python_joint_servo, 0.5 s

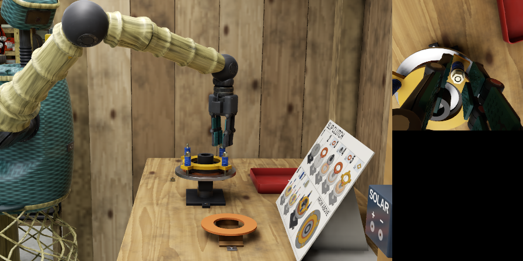R joints 134 28 49 97 -53 -72 -17, 753 -108 176, 0 0 -100, 91 -41 0, 25. Torso joints 497. Base. Camera 881 -1688 512, -13 97 -19, 99 14 1
arm.servo_j([2.332, 0.487, 0.857, 1.698, -0.921, -1.262, -0.290])
arm.gripper.move(0.025)
torso.move(0.497)
base.move(0.000, 0.000, 0.000)

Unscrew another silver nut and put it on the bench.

arm.servo_j([2.458, 0.359, 0.642, 1.697, -0.729, -1.132, 0.727])
